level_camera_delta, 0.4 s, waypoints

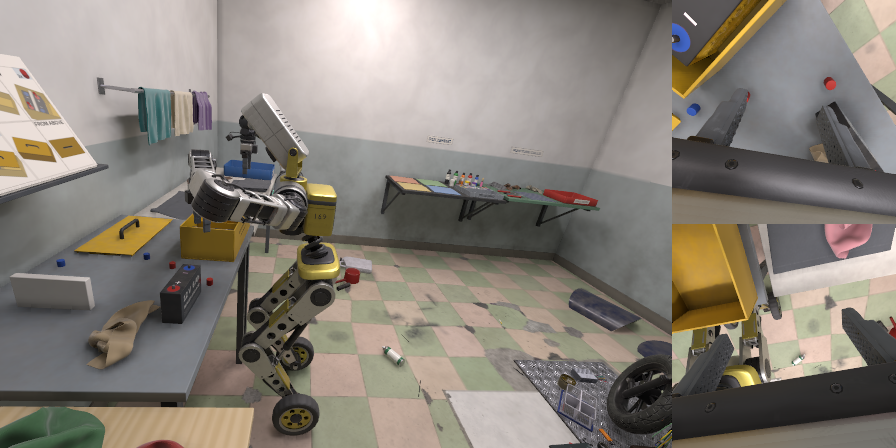R -380 319 1438, 0 100 0, -13 0 99, 110. L -387 407 935, 0 100 0, 67 0 -75, 71. Base. Camera 1400, 5 35 94, 99 -13 0

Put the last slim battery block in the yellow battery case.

R500500500500500500500 L508499439500463500505
